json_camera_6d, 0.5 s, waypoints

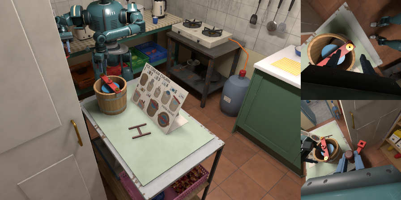R -531 -308 1342, 26 95 -15, -94 21 -25, 21. L -314 -216 1408, -3 76 65, 24 -62 75, 59. Base. Camera 1835, 0 -77 -64
{"right": {"position": [-0.531, -0.308, 1.342], "rotation": [0.211, -0.206, -0.956, -0.943, 0.214, -0.254], "gripper": 0.021}, "left": {"position": [-0.314, -0.216, 1.408], "rotation": [-0.971, -0.177, 0.162, 0.237, -0.622, 0.746], "gripper": 0.059}, "base": [0.000, 0.000, 0.000]}

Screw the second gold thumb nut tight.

{"right": {"position": [-0.456, -0.274, 1.348], "rotation": [0.400, -0.285, -0.871, -0.768, 0.415, -0.489], "gripper": 0.001}, "left": {"position": [-0.270, -0.241, 1.405], "rotation": [-0.981, -0.079, -0.177, -0.087, -0.639, 0.764], "gripper": 0.064}, "base": [0.000, 0.000, 0.000]}
